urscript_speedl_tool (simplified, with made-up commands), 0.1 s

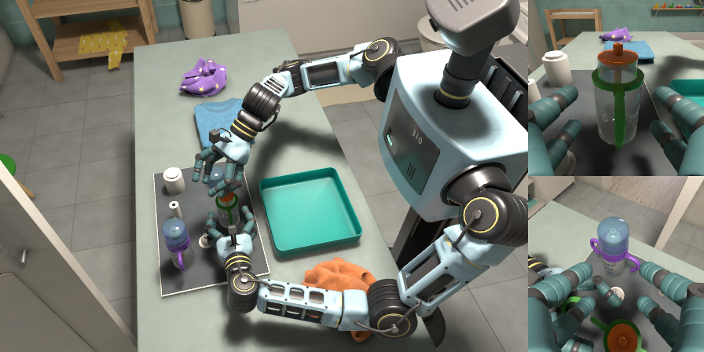R -137 724 585, -55 66 -51, -68 0 73, 41, tips 19 -28 131, 19 29 131, -19 29 131, -19 -29 131. L -103 853 580, -20 17 96, 98 1 20, 68, tips 19 42 131, 19 -42 131, -19 -42 131, -19 42 131. Base. Camera 937, -1 76 64, 100 2 0

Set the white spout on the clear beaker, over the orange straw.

right: speedl(in_tool([-0.002, 0.005, -0.002, 0.00, 0.00, 0.00]), a=5)
right: rq_move(161)
right: set_thumb([0.000, 0.000, 0.000])
right: set_index([0.000, 0.000, 0.000])
right: set_middle([0.000, 0.000, 0.000])
right: set_ring([0.000, 0.000, 0.000])
left: speedl(in_tool([-0.001, -0.001, 0.006, 0.00, 0.00, 0.00]), a=5)
left: rq_move(99)
left: set_thumb([0.000, 0.000, 0.000])
left: set_index([0.000, 0.000, 0.000])
left: set_middle([0.000, 0.000, 0.000])
left: set_ring([0.000, 0.000, 0.000])
set_base([0.000, 0.000, 0.00])
